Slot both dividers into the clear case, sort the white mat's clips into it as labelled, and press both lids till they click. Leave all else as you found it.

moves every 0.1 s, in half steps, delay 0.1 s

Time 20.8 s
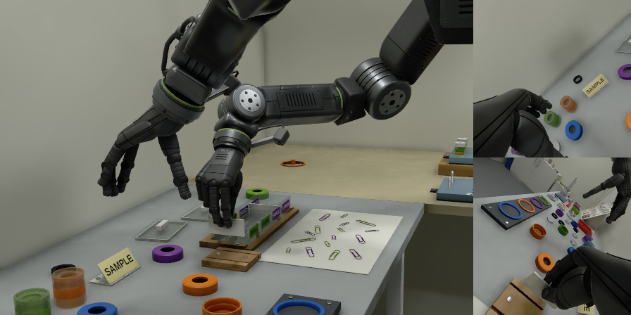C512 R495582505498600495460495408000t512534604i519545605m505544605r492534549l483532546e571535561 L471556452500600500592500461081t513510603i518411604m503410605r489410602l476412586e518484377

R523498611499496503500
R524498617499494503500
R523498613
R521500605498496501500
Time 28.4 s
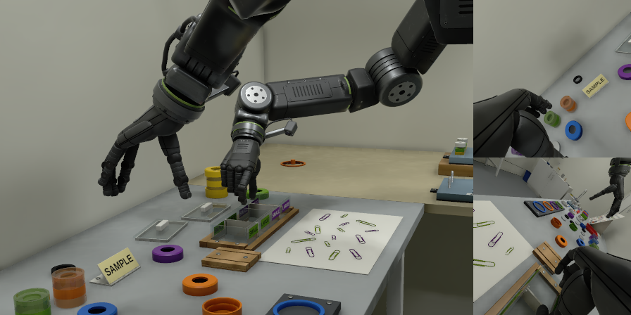C512 R505584536499600494475494403029t513510592i513567592m505537562r492534555l482533550e580531576 L471556452500600500592500461081t513510603i518411604m503410605r489410602l476412586e518484377

R538512482499466489500t501511499i501489500e474480510
R539514479501464488500t501508500i501495500e470478507
R539514479501464488500i501496500e470480503
R539516479501464488500t500504500e468478502
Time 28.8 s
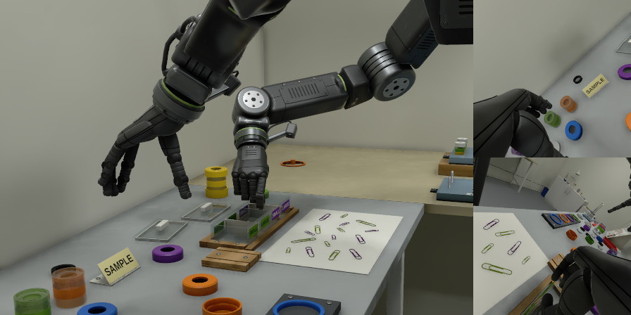C512 R511587532506600494494495400010t514523591i515554592m505536562r492534555l482533550e576528577 L471556452500600500592500461081t513510603i518411604m503410605r489410602l476412586e518484377

R538518482502466490500t499496499i500496499e468480497
R536520483502466490500t500497500i500499500e466482494
R534522484502468490500t500501500e464484488
R528522485503470492500t500503499i500497499m500500499e463486487
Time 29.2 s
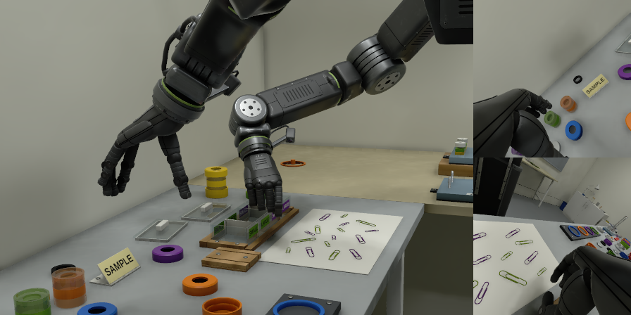C512 R518590529514599498516496401009t514522591i515552592m505536562r492534555l482533550e570524577 L471556452500600500592500461081t513510603i518411604m503410605r489410602l476412586e518484377

R523522487503474492500t500501500i499500500m500501500e465486486
R518520491502482495500t500501499i500499499m500501500e472488487
R513516494501488497500t500501500i500502500m500500501e480492490
R508510498i500501500e488494494
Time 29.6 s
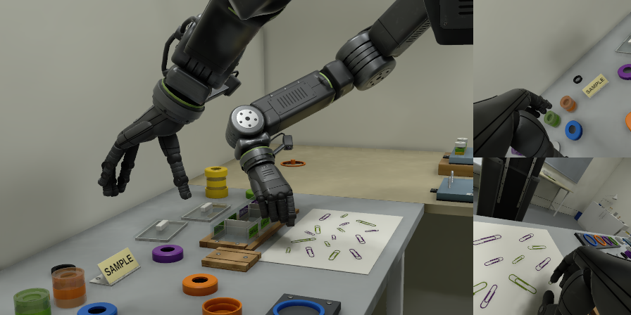C512 R521594527518598501529496404007t514525590i515551591m505537562r492534555l482533550e566523575 L471556452500600500592500461081t513510603i518411604m503410605r489410602l476412586e518484377

hold
hold
hold
R516508506e503498507
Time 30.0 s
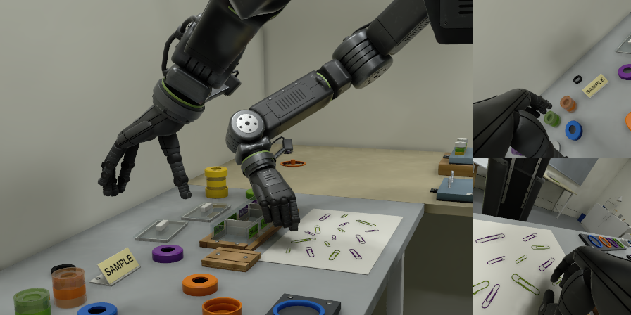C512 R522595527518598502532496405006t514526590i515552591m505537563r492534555l482533550e564522575 L471556452500600500592500461081t513510603i518411604m503410605r489410602l476412586e518484377

R528518509499502498500e509496514
R539526512e514498516
R537526513
R529522510
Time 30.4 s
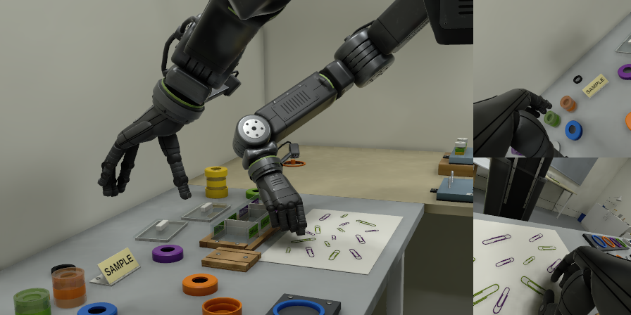C512 R526598528519598502531496405006t514526590i515552591m505537563r492534555l482533550e566522577 L471556452500600500592500461081t513510603i518411604m503410605r489410602l476412586e518484377

R519518507
R511514504
R505510502
hold
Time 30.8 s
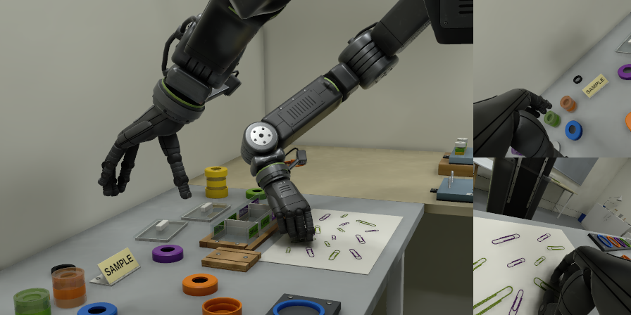C512 R529602529519598502531496405006t514526590i515552591m505537563r492534555l482533550e568523577 L471556452500600500592500461081t513510603i518411604m503410605r489410602l476412586e518484377

hold
Rt500500501
hold
hold
Rt500504500i500495500
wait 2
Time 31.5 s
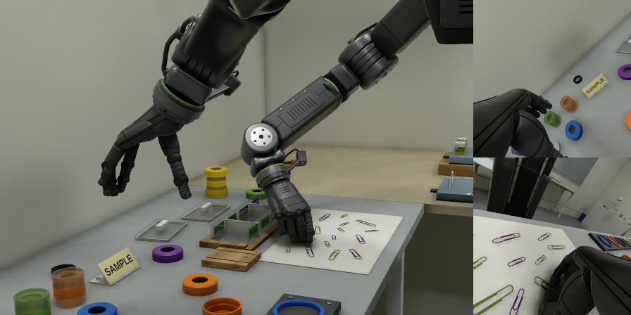C512 R529602529519598502531496405003t515528590i515550592m505536563r492534555l482533550e568523577 L471556452500600500592500461081t513510603i518411604m503410605r489410602l476412586e518484377

Rt500503500i501495500
Rt500499500i500499499
Rt500502499i501496498m500500498r500500499l500500499
R502498499i501496497m500500497r500500498l500500498
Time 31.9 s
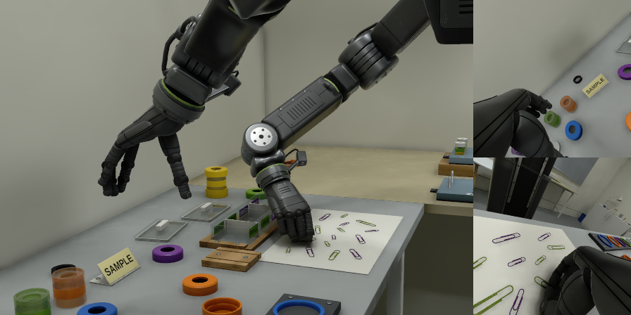C512 R529602529519598502531496405000t515529590i515548592m505536563r492534555l482533550e568523577 L471556452500600500592500461081t513510603i518411604m503410605r489410602l476412586e518484377

R503492501t501503499
R503480501500508500500m500500497r500500498l501500498
R501466502500522500500i500497499m500500497r500500498l501501498
R495456504500542500500t500502499i500498500r500500498
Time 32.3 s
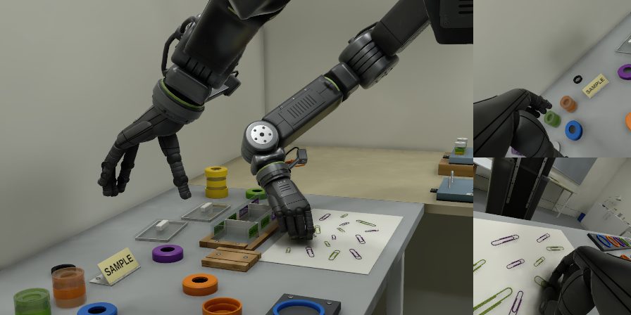C512 R529600529519598501529496404000t515529590i516547591m505537559r492534553l482533547e568522578 L471556452500600500592500461081t513510603i518411604m503410605r489410602l476412586e518484377

R487454510500560500500m500500498r500501498
R479460517500572500500l500500499
R469468523500578500500t500503499
R462478527498580501500i500497498e541486536
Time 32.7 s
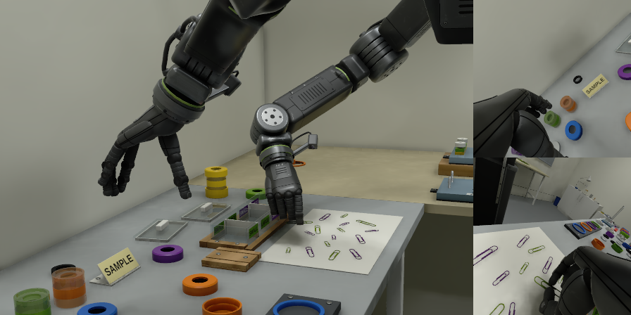C512 R526592531518598495489497401000t515529590i516547592m505537556r492535550l482534546e577519587 L471556452500600500592500461081t513510603i518411604m503410605r489410602l476412586e518484377

R458486529498580501500t500504498
R456490529498580501500t500505498i501495498m500501499r500500499l500501499
R456494529500580500500
R456496529500580500500m500501498r500501498
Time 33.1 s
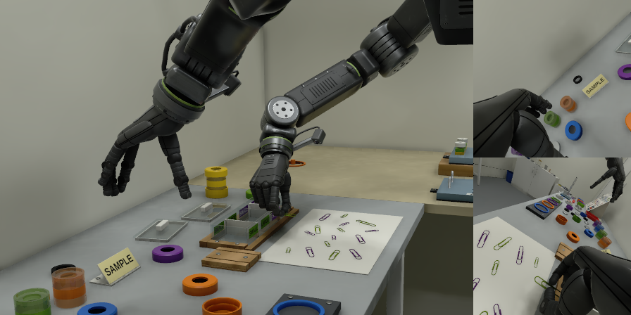C512 R519591535515598488451496413000t515529590i515547592m505537556r492535550l482534545e581518591 L471556452500600500592500461081t513510603i518411604m503410605r489410602l476412586e518484377

R457498527501580502500l500500499
R457500527501580502500m500500499
R457500527501580502500
R457500527499574503500
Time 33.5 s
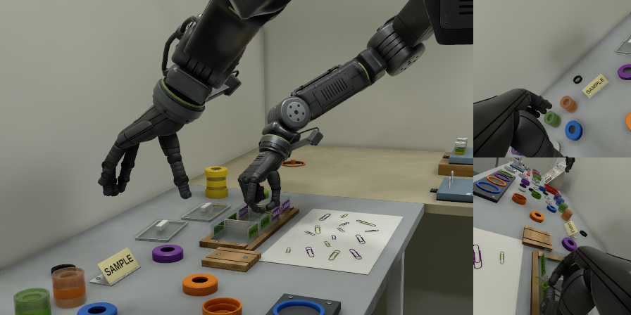C512 R511591539508598483417497445000t515529590i516547593m505538554r492536548l482534544e585517593 L471556452500600500592500461081t513510603i518411604m503410605r489410602l476412586e518484377

R459500526499566503500
R468504522501548502500
R482512513
R492520506502512499500
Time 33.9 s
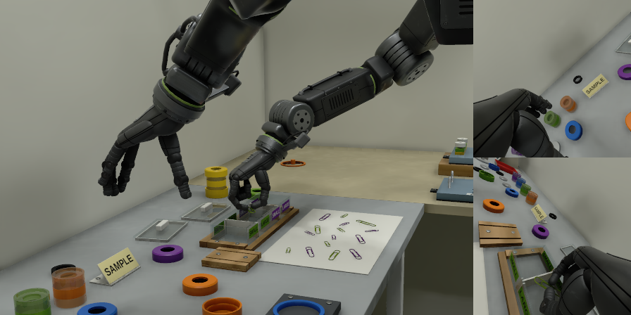C512 R504591543501598480403496477000t515529590i516547593m505538554r492536548l482534544e589523590 L471556452500600500592500461081t513510603i518411604m503410605r489410602l476412586e518484377

R499522503t500503499i500496498
R502518499i500497498m500499501r500499501l500500501
Rm500499502r500499502
R503504501501500502500t501503499
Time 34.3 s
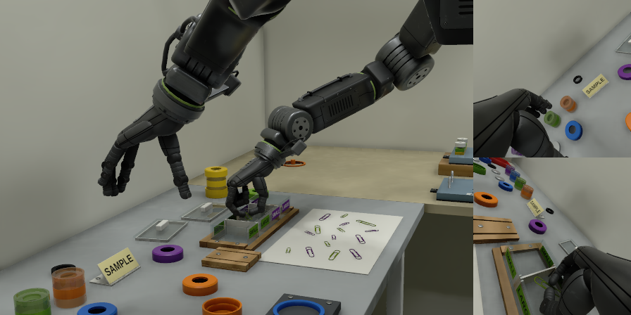C512 R503594544501598481402497480000t514529590i515547593m505537555r492535549l482534545e589525587 L471556452500600500592500461081t513510603i518411604m503410605r489410602l476412586e518484377

R503500501m500500502l501500501
hold
hold
R502498499t500502499
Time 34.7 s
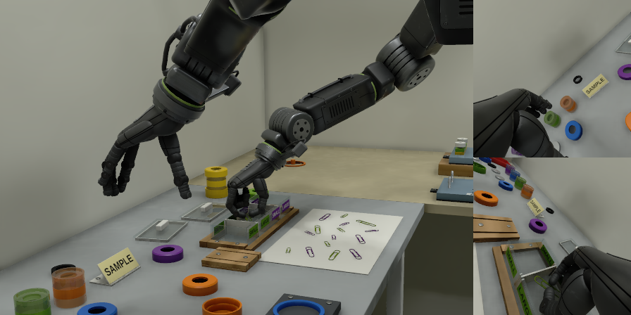C512 R503594544500598481402496480000t515529591i515547592m505537557r492535550l482534545e589525587 L471556452500600500592500461081t513510603i518411604m503410605r489410602l476412586e518484377

R503494501500498500500t500501500i500499500
R508482498500492500500t500499500i500501500
R520470500500482500500t500498500i500502500
R546472498500462500500t500497500i500503500
